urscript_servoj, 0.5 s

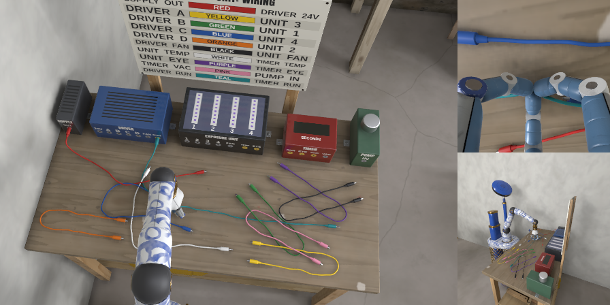R joints 4 20 12 100 -4 61 -43, 503 42 14, -1 0 -100, 62 78 -1, 1, tips 0 -9 134, 7 4 134, -7 4 133. Torso joints 367. Base. Camera 62 -193 1478, 41 5 -91, 12 -99 0
servoj([0.0691, 0.3488, 0.2011, 1.7388, -0.0762, 1.0705, -0.7444])
rq_move(252)
set_thumb([0.000, -0.009, 0.134])
set_index([0.007, 0.004, 0.134])
set_middle([-0.007, 0.004, 0.133])
set_torso([0.367])
set_base([0.000, 0.000, 0.0000])

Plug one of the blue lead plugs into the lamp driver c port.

servoj([0.0719, 0.3496, 0.2007, 1.6925, -0.0745, 1.1161, -0.7517])
rq_move(255)
set_thumb([0.000, -0.003, 0.129])
set_index([-0.003, -0.001, 0.126])
set_middle([0.001, -0.001, 0.127])
set_base([0.000, 0.000, -0.0004])
